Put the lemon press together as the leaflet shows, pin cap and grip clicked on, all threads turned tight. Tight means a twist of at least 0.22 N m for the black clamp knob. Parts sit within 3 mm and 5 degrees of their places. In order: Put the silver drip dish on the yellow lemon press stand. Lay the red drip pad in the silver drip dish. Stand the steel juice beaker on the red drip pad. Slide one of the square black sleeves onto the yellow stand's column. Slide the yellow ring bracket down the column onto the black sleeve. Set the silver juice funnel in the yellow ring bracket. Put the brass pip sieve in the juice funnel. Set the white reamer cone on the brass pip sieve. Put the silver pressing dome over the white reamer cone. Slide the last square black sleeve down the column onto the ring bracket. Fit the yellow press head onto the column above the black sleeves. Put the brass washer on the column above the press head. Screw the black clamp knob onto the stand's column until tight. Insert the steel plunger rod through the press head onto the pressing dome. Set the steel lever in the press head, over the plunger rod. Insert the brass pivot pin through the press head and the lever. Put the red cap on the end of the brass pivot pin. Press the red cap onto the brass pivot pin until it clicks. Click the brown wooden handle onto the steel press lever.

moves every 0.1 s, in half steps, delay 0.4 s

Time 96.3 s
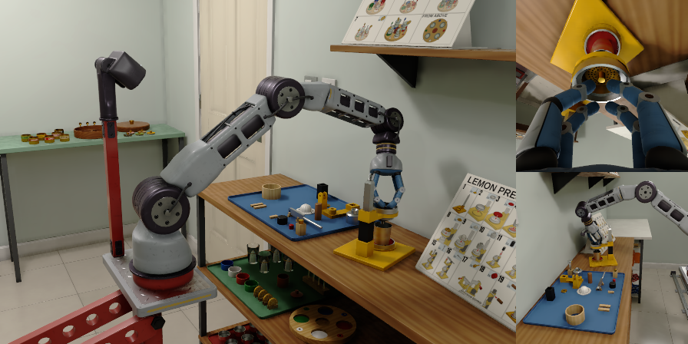C515 R597619603496590456600502493015t519484647i518515647m482513646r482487646e516540593

hold
R488492522501486504500t500497500i500503500m500503500r500497500
R474484546502472508500t500494500i500506500m500507500r500493500
R454486575505460511500t500491500i500509500m500510500r500490500
R442498591511454515500t500490500i500511500m500511500r500489500
R433512602513450517500t500489500i500512500m500511500r500489500
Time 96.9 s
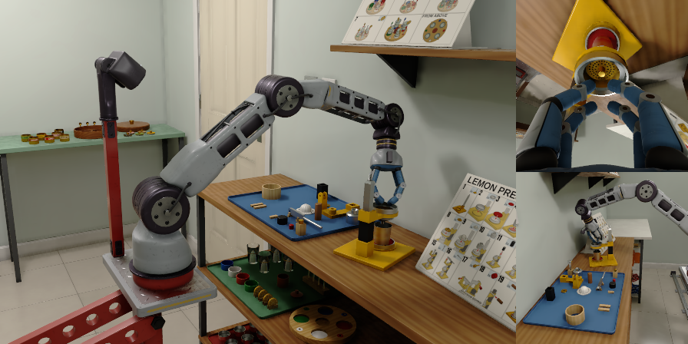C515 R596616603496590456600502493016t519484647i518516647m482516647r482484647e515539592

R431522603516450518500
R429530603518452518500
R429532603520452517500
R428532601520452517500
R428532601519454515500
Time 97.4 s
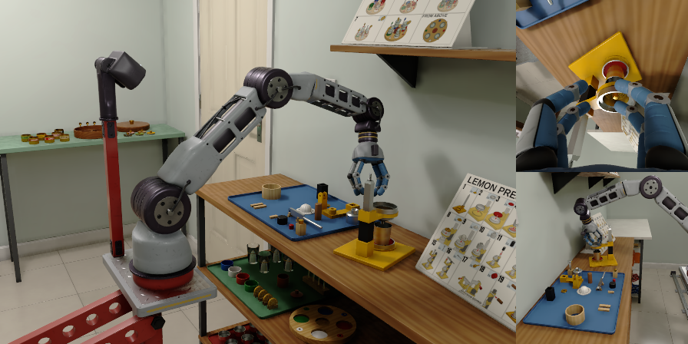C515 R586615621500592461596511527041t519471647i518528647m482528647r482472647e507534599

R429532603521454513500
R429532603520454511500
R429532603519456509500
R430534601521458508500
R436538599521462506500
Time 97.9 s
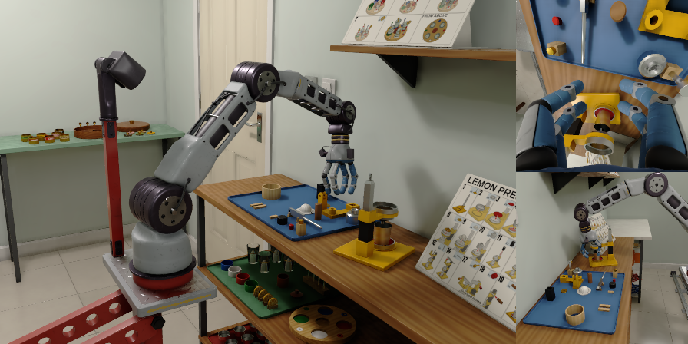C515 R568623648500597476574516565050t519467647i518533647m482533647r482468647e498531606

R447542594520470504500
R466550579515488502500
R485554561510508499500
R500552540505522496500
R504542522503526497500
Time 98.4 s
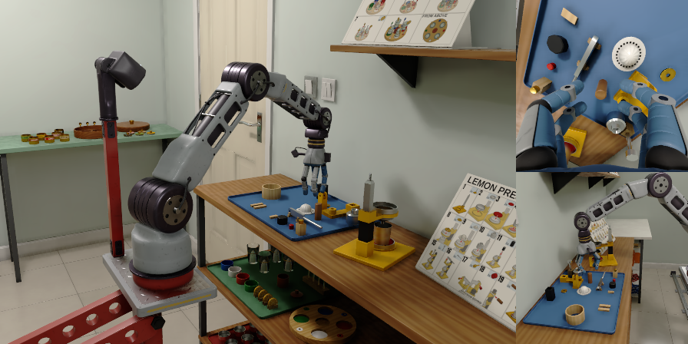C515 R551631674499600492544507590050t519467647i518533647m482533647r482467647e492532615

R507524508501520498500
hold
hold
R500498500
hold
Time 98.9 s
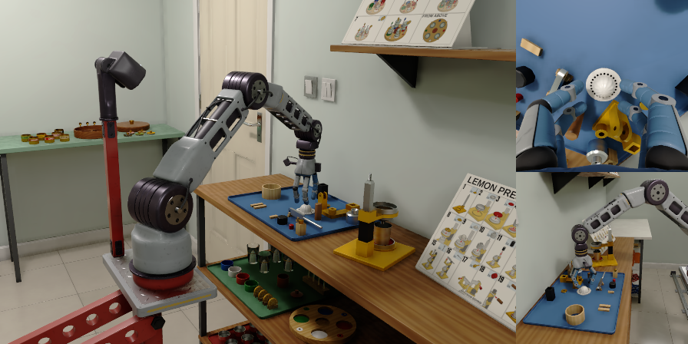C515 R547643688500600500548500588050t519467647i518533647m482533647r482467647e492540623

R500510500t500504500i500496500m500496500r500504500
R500532500t500505500i500494500m500495500r500506500
R499542498t500505500m500494500
R499534498t500506500i500494500m500494500r500506500
R500516500t500506500i500494500m500494500r500506500
R500508500t500506500i500494500m500494500r500506500
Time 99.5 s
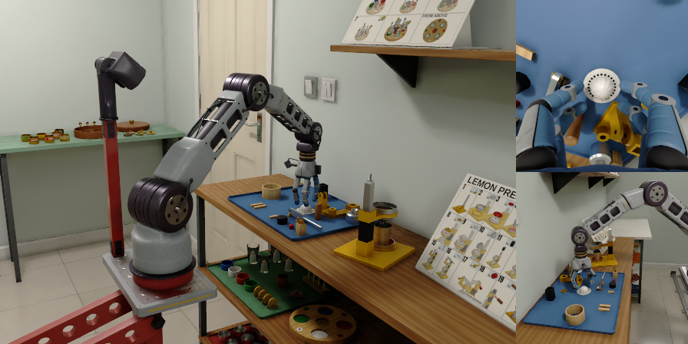C515 R547645689501600500552500586049t519468647i518533647m482532647r482468647e493541623

Rt500506500i500494500m500494500r500506500
Rt500506500i500494500m500494500r500506500
Rt500506500i500494500m500499500r500501500
Rt500502499i500497499m500497499r500503499
Rt500505498i500493497m500491497r500509497
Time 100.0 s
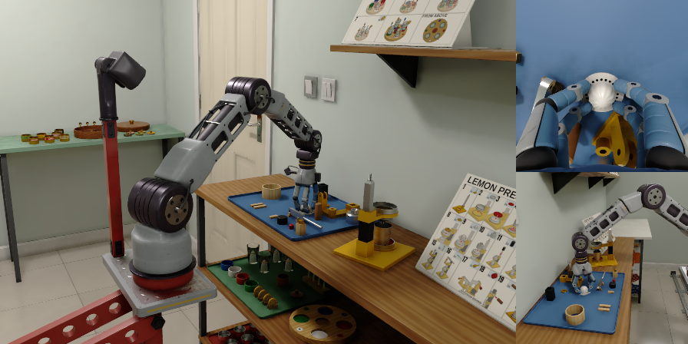C515 R547652688501600500552500586030t519477647i518524647m482523647r482477647e494543625

Rt499507497i500489496m500487496r500513496
hold
R500500500
R500496500i500491497
R500490500
R500478500
R499464498500496500500
R498448492503482503500
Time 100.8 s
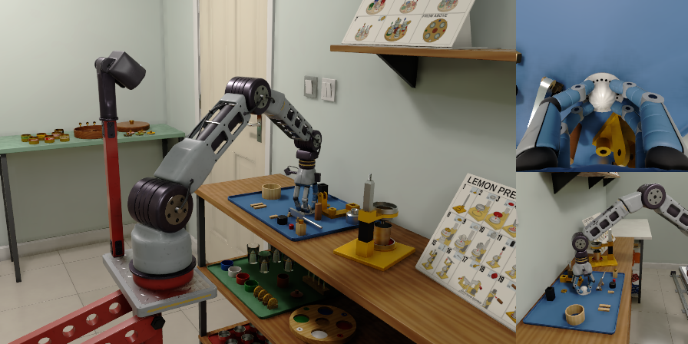C515 R547652688501600500552500586020t518482647i518518646m482520647r482480647e494543625

R497438482504468505500
R505436463504464505500
R520440444502468501500
R542446418498480501500
R557452399495492497500
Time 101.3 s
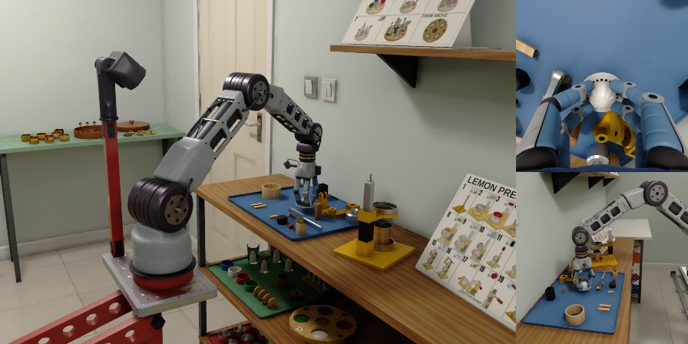C515 R547644688500600501545499589020t518482647i518518646m482520647r482480647e492540623

R569458389493500496500
R573460388492504494500
R575462389492506494500
R575462389493506492500
R573464388493506492500
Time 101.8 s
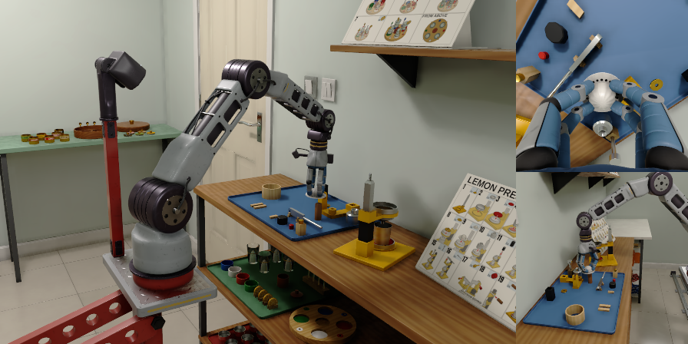C515 R555630669499600500528500596020t518482647i518518646m482520647r482480647e492530611

R573464388493506492500
R574466387494506494500
R577468389494506494500
R575474389496508493500
R570482395498508492500
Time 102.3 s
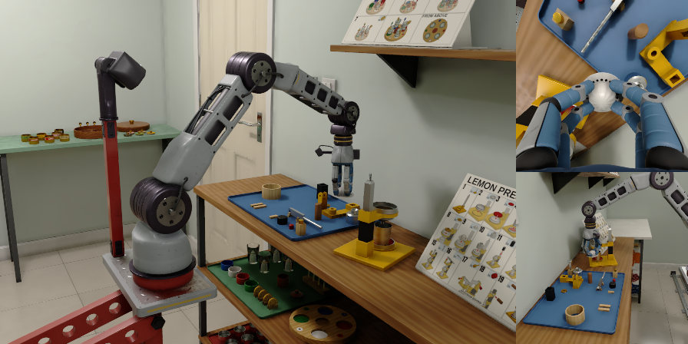C515 R573620641505600495532503595020t518482647i518518646m482520647r482480647e496524597

R559494413502508493500
R543502437503506495500
R525502465503504497500
hold
hold
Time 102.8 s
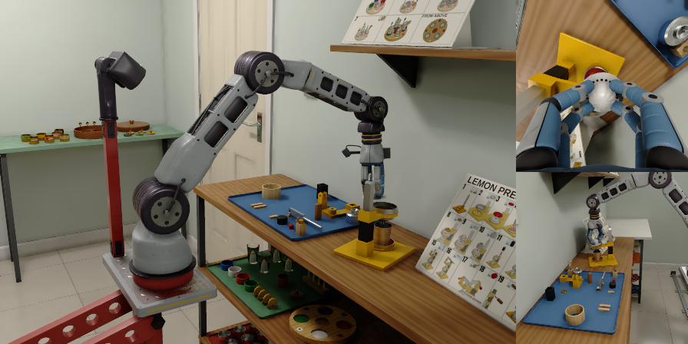C515 R590614615510599491537504593020t518482647i518518646m482520647r482480647e501523585

hold
R500508500
R502516499
R500516500
R498510501
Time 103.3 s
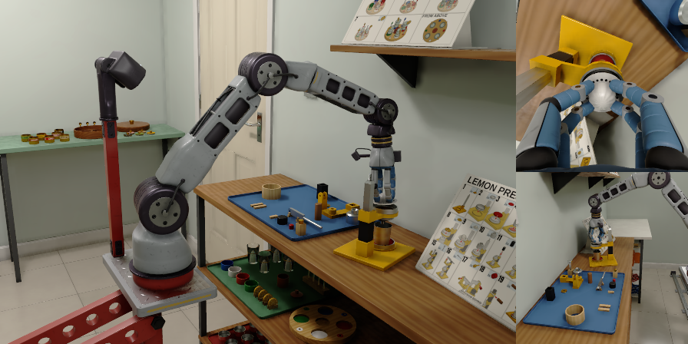C515 R596614607511599493540502592020t518482647i518518646m482520647r482480647e504524581

R496506501
R496506501
R499504498502502508500
R503504497505502515500
R507506496508500519500
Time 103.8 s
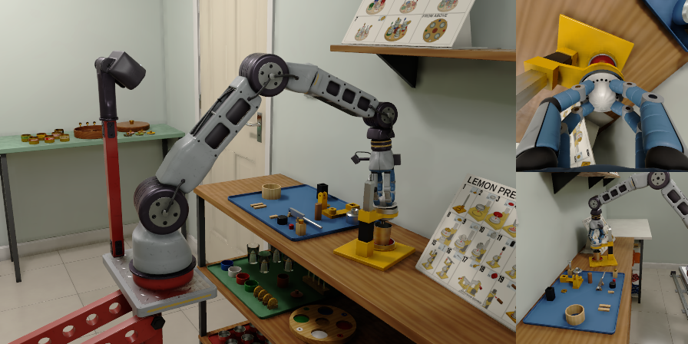C515 R596617607512599493540502592020t518482647i518518646m482520647r482480647e504524581

R504506499509500516500
R504508499505500511500
R502510499
R501508498
hold
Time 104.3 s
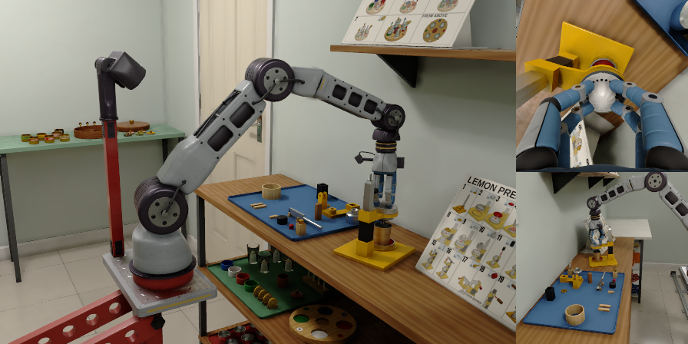C515 R596618606502600497541502591020t518482647i518518646m482520647r482480647e508527581

R500500500
hold
hold
Rt500506497i499492497m499489496r499511496
Rt500503499i500496499m500495499r500505499
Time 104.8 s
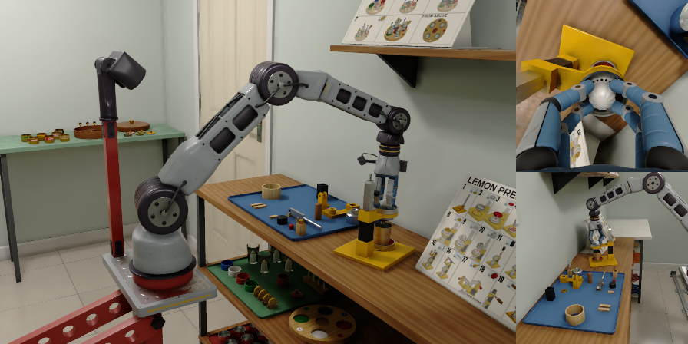C515 R596620606499600498541502591020t518482647i518518646m482520647r482480647e511530580

Rt500500501i500500501m500500501r500500501
Rt500499500i500501500m500501500r500499500
hold
Rt500499499i500501499m500501499r500499499
Rt500498500i500502500m500501500r500498500
R500496500t500494500i500505500m500505500r500495500
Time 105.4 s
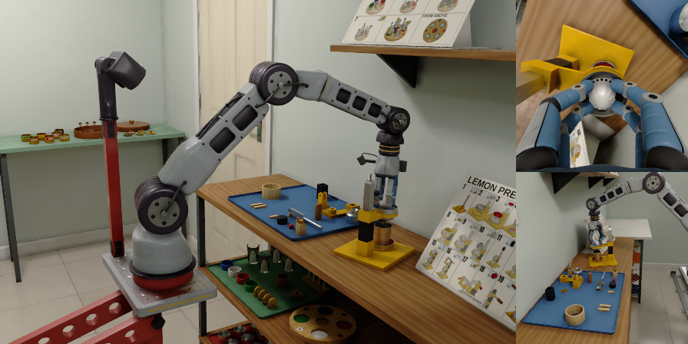C515 R596620606499600498541502591023t519481647i518520647m482522648r482479647e511530580

R500490500i500505500r500495500
R500482500m500503500r500495500
R500478500t500496501i500504500m500502500
R500484500t500499500i500501500m500499500r500500499
Rr500502500
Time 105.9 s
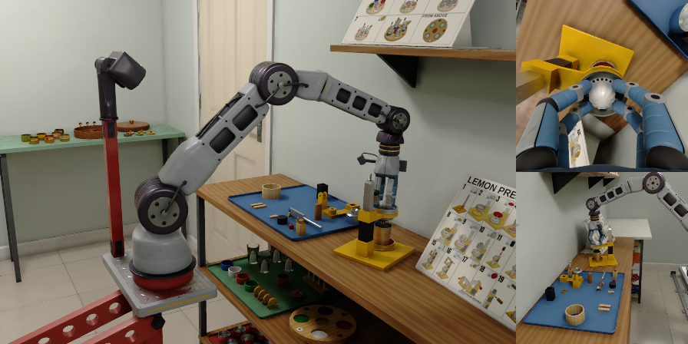C515 R596620606499600498541502591028t519478646i518522646m482524647r482477647e511530580

Rt500501500i500499500
hold
hold
R500490515493490496500t500496500i500504500m500504500r500496500
R499480532483478491500t500493500i500508500m500508500r500492500
R495482558480468489500t500490500i500510500m500511500r500490500
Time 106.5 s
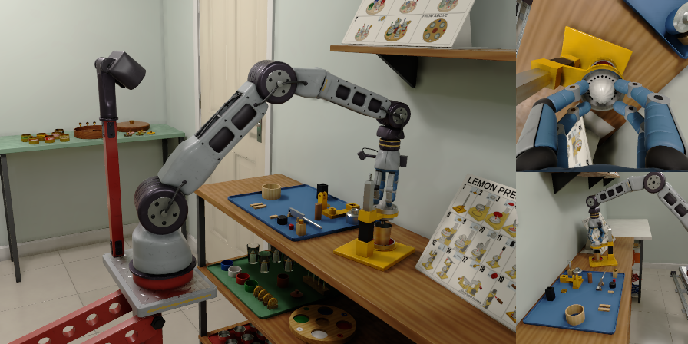C515 R596616606499600498541502591035t519474647i518525646m482525647r482475647e510529580

R489494574483462493500t500489500i500511500m500511500r500489500
R481516596489458499500t500489500i500511500m500511500r500489500
R472534609497458503500t500492500i500509500m500509500r500491500
R466552615505462509500
R465560611510466512500
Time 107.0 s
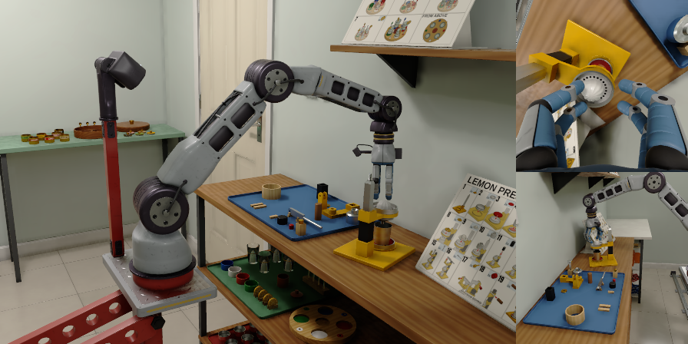C515 R596613614505599488526510596051t519466647i518533646m482534647r482467647e508529585

R466566609512470511500
R469566605514476510500
R479566596512494507500
R493562581511512503500
R500548556508524500500
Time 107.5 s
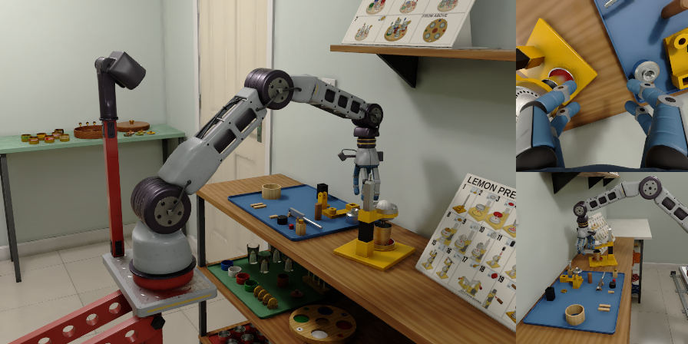C515 R589624641503600491493510599071t519456647i518543647m482544647r482457647e508535598

R506534534506528498500
R505516515
R502508506500508500500
R500500500500502500500
hold
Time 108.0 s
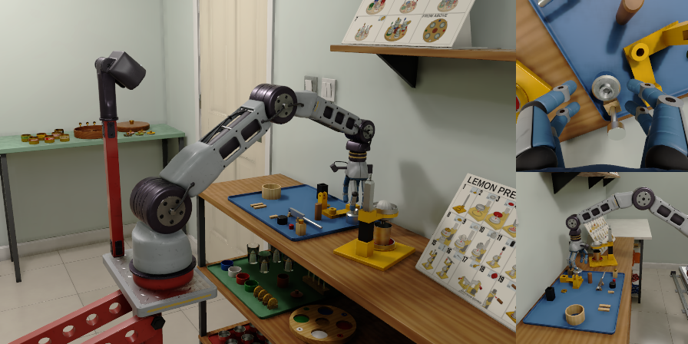C515 R586638660500600499493501600071t519456647i518544647m482544647r482456647e512547609

hold
R500514500t500504500i500496500m500497500r500503500
R500530500t500505500i500495500m500496500r500505500
R502540499t500505500i500495500m500495500
R502536499t500505500i500495500m500495500r500505500
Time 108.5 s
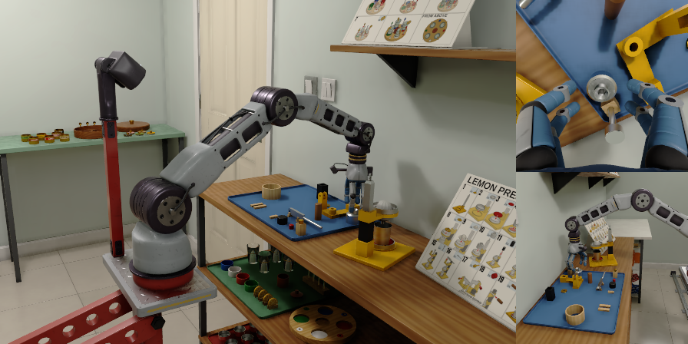C515 R586640662501600500502500600071t519456647i518544647m482544647r482456647e512549610

R502528499t500505500i500495500m500495500r500505500
R500518500t500505500i500495500m500495500r500505500
R500510500t500505500i500495500m500495500r500505500
Rt500505500i500495500m500494500r500505500
Rt500505500i500495500m500494500r500505500
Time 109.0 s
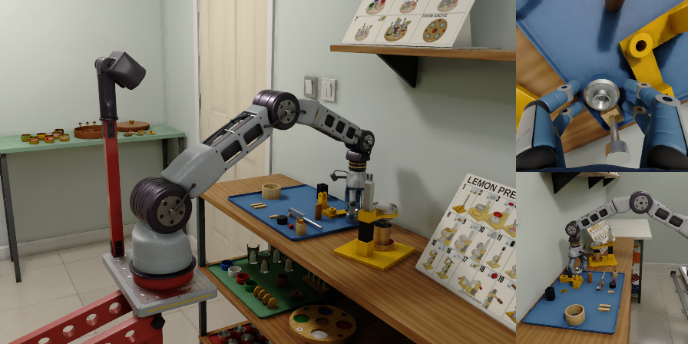C515 R587647662500600500502500600058t519463647i518538647m482538647r482462647e514551611

Rt500505500i500495500m500494500r500505500
Rt500506500i500495500m500494500r500506500
Rt500501500i500495500m500499500r500501500
Rt500505498i500493498m500491497r500508498
Rt500510497i500486496m500483495r500515496
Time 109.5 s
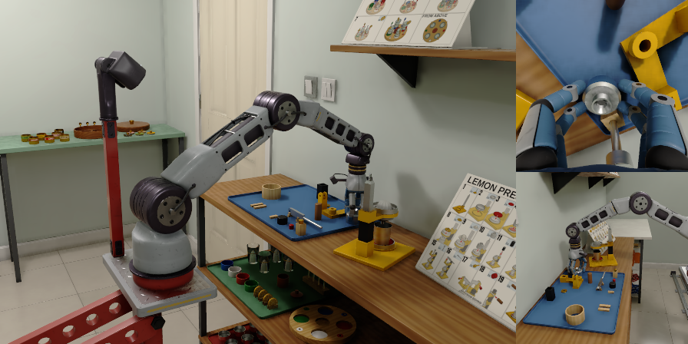C515 R587649662501600500502500600045t519470647i518531647m482531647r482469647e514552611

Rt500515495i500480494m500478493r500522493
R500496500
R500492500
R500482500
R500472500
R498454492501492502500
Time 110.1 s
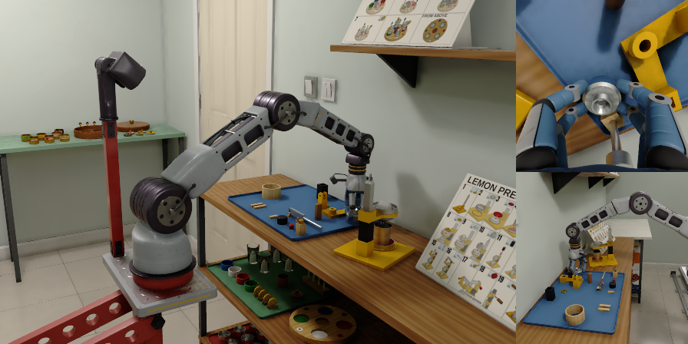C515 R587649662501600500502500600037t519474646i518527646m482528646r482472646e514552611

R495432476503476503500
R497416451501472504500
R506412423499480502500
R515418404496494501500
R522418393496504499500
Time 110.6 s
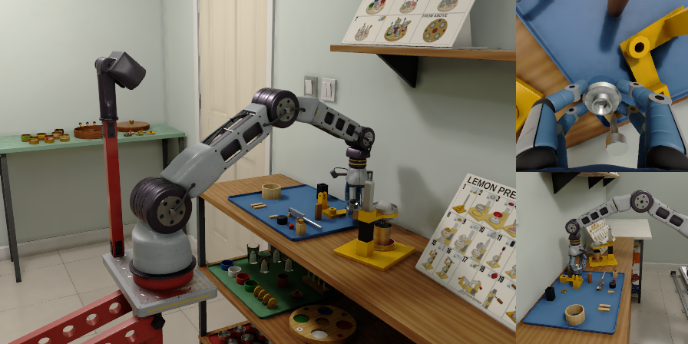C515 R586642661500600500498500600037t519474646i518527646m482528646r482472646e513550610

R526422387495512497500
R528426385495516497500
R527434383495518497500
R529444382496518499500
R526464394498516501500
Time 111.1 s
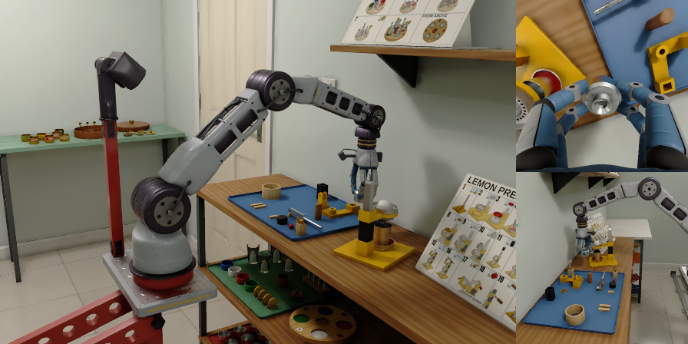C515 R589621640499600499489501599037t519474646i518527646m482528646r482472646e509536598

R522486414501514504500
R514500443503510503500
R508502470
hold
hold
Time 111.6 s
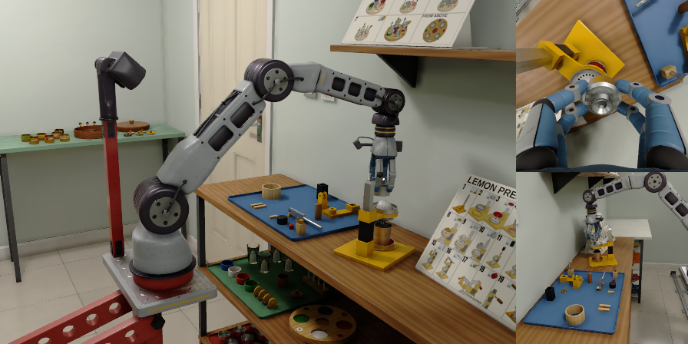C515 R595608612500600496503504600037t519474646i518527646m482528646r482472646e508528584

R500504500
R500510500
R500520500
R500526500
R498530501
R498528499
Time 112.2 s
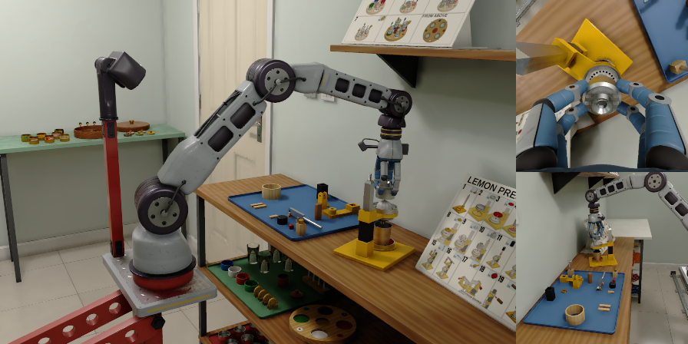C515 R597608606499600498507502600037t519474646i518527646m482528646r482472646e509528580

R500522500
R500516500
R500508500
hold
Rt499513496i501481494m501480494r501520494
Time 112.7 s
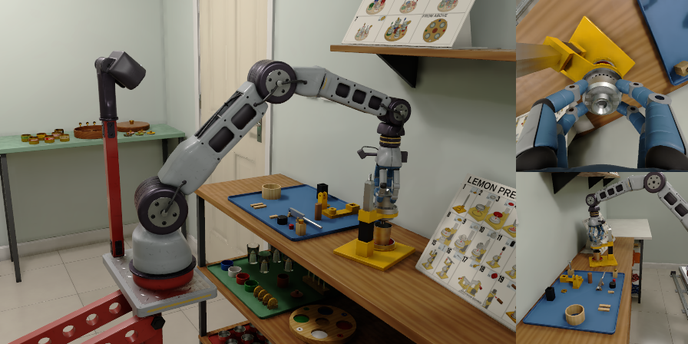C515 R596614606499600498507502600037t519474646i518527646m482528646r482472646e510529580

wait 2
R500500500t499507499i501490498m501489498r501510498
R500500500500502500500t501500500i500499500m500499500r500501500
Rt500499500i500501500m500501500r500499500
R500500500501500502500
Rt500500499i500501500m500501500r500500499
R500500500500500500500t500499500r500499500
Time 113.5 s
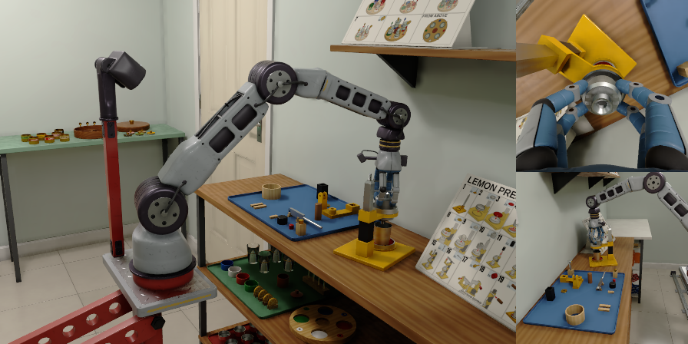C515 R596617606499600498507502600038t519473646i518527646m482528647r482472646e510529580

R500494500t500495500i500505500m500504500r500496500
R500488500t499491500i500508499m500507499r500492500
R500478500t499493500i500507500r500494500
R501472502i500503500m500503500r500497500
R501478502
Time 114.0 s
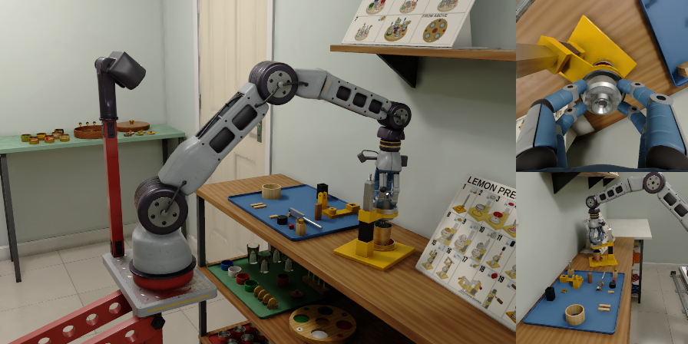C515 R596617606498600498507502600042t520471646i518530647m482531647r482469646e510529580

hold
hold
hold
R497490511492488494500t500502500i500497500m500497500r500503500
R493480525483476486500t500505500i500492499m500492499r500508499
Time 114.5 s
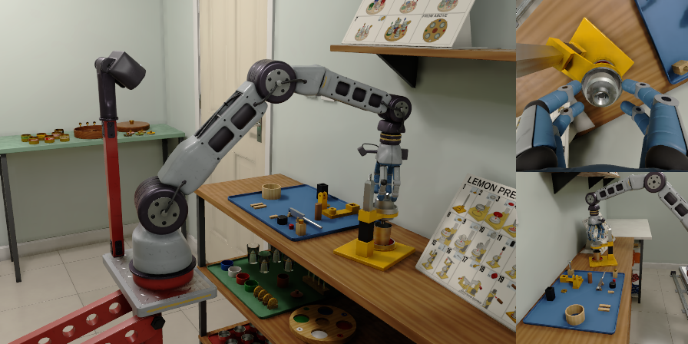C515 R596612606498600498507502600057t519464646i518536646m482537646r482463646e509528580

R487474548478462482500t500501500i500500501m500499500r500501500
R483480562475452480500t500499500i500502500m500502500
R481492575478442484500
R479500582483438486500i500502500
R480508586486436488500
R479512588486436488500
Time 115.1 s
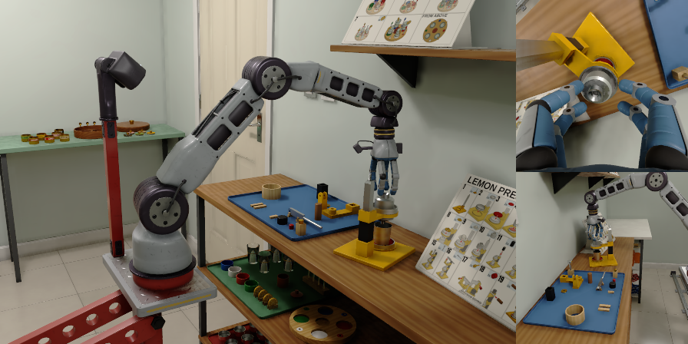C515 R595609611507599489493511599049t519467646i518532646m482532646r482468646e505526584

R478516586484436488500
R478516586484436488500
R476516585482436489500
R476516585482438489500
R473518583479438487500
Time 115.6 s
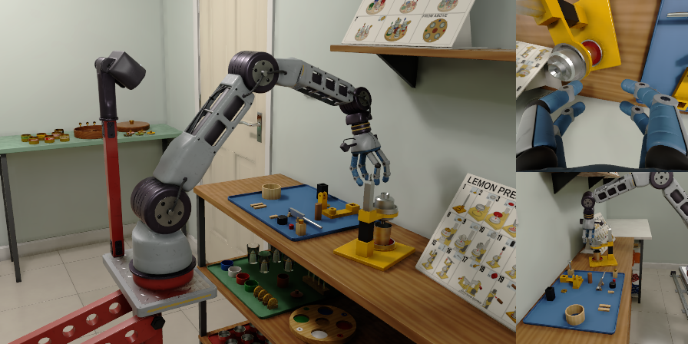C515 R591609631527595483447530580055t519465646i518536647m482535646r482465646e497524594

R475518583479438487500
R474520581479438486500
R474520581479440486500
R472520580476440484500
R473520577474442485500
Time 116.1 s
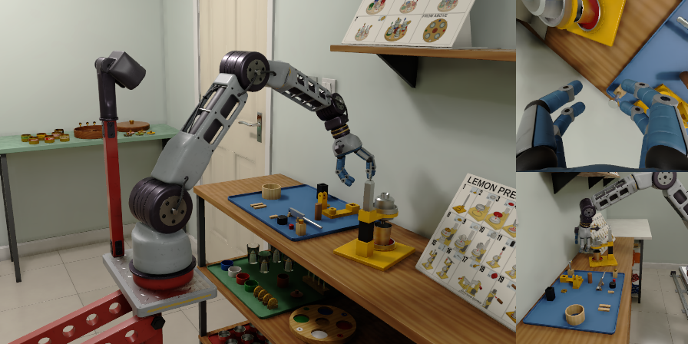C515 R586612652544589487418546535055t519465646i518536647m482535646r482465646e491524603

R475518575474442483500
R475520575474442483500
R475520575473442481500
R475520575471442482500
R476520572471444480500
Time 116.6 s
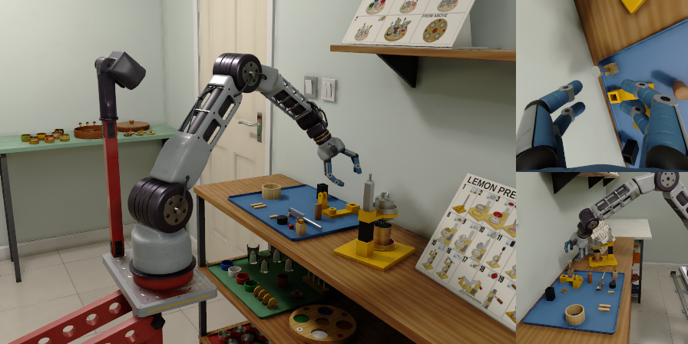C515 R580617673559581497421558480055t519465646i518536647m482535646r482465646e486526611

R475522570471444480500
R477522568470446478500
R479522567470446478500
R482526564468448476500
R483522560467448474500
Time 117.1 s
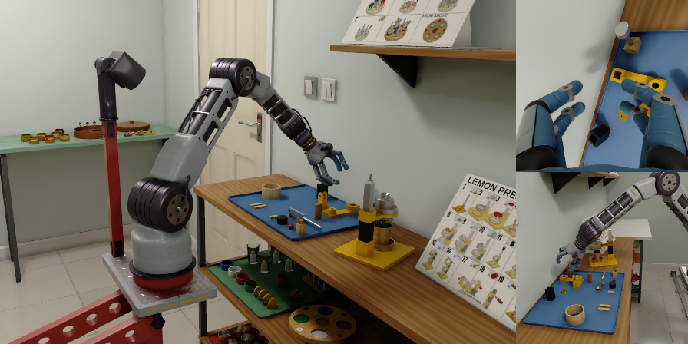C515 R574622692569571511452556433055t519465646i518536647m482535646r482465646e483530619

R484524557467448474500
R486524557467450473500
R488524556467452473500
R487522554468454472500
R490516543474462477500
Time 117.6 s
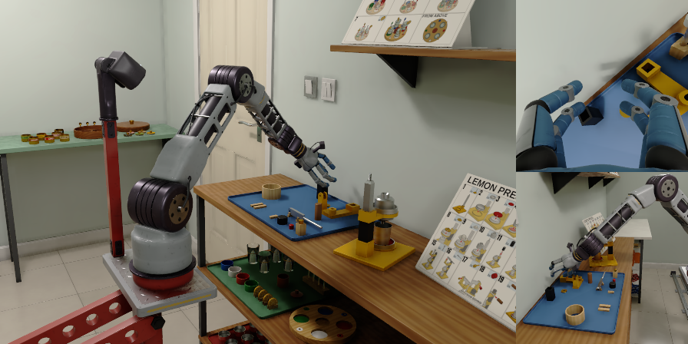C515 R569628709574562525500538407055t519465646i518536647m482535646r482465646e481536626

R491514532480472483500
R497506518489484491500
hold
hold
R500500500
